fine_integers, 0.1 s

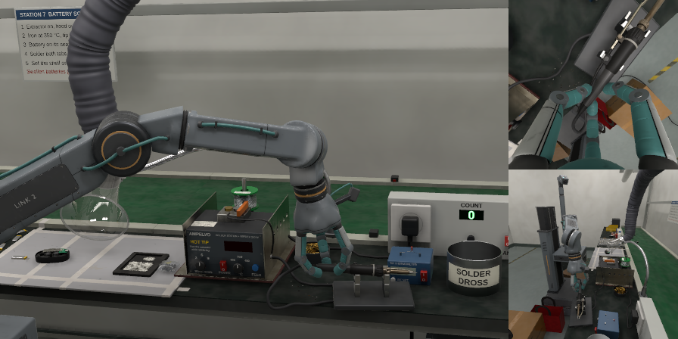R 326 -657 74, 15 -14 -98, -96 -27 -11, 20, tips 0 -10 148, 18 15 147, -19 9 146. Camera -1143 -949 706, 92 27 -28, 26 -96 -5
32615,-65723,7364,24735,-18830,3225,2044,0,-1028,14848,1777,1460,14667,-1925,931,14579

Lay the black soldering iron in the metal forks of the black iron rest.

32678,-65721,6355,24719,-18808,3257,580,0,1078,13680,1124,-316,14070,-1572,-233,14211
